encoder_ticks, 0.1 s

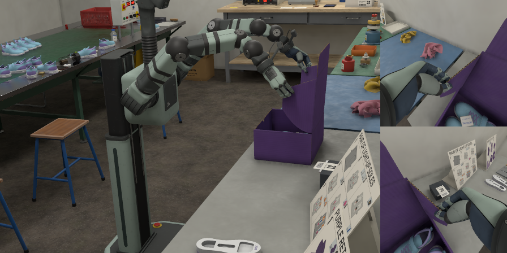R joints 140 11 42 66 59 -21 45, 670 -180 290, 49 45 -75, 41 -88 -26, 0, tips 13 30 104, 18 41 105, 3 41 104, -11 40 102. L joints 138 4 39 57 52 -29 44, 688 122 290, 42 -51 -75, -52 -81 26, 0, tips 13 -33 104, 20 -44 104, 6 -44 105, -8 -36 47. Torso joints 634. Base. Camera 959 -2017 843, -33 88 -34, 94 33 -6
3645,2175,2525,2795,2720,1803,2566,0,13,30,104,18,41,105,3,41,104,-11,40,102,3613,2088,2489,2702,2637,1721,2553,0,13,-33,104,20,-44,104,6,-44,105,-8,-36,47,634,0,0,2048

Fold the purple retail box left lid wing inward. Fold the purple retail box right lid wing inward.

3627,2135,2542,2740,2767,1759,2637,0,14,44,99,18,38,103,4,38,102,-10,36,101,3596,2049,2500,2647,2687,1672,2620,0,15,-47,99,19,-39,103,5,-37,102,-8,-36,47,634,0,0,2048
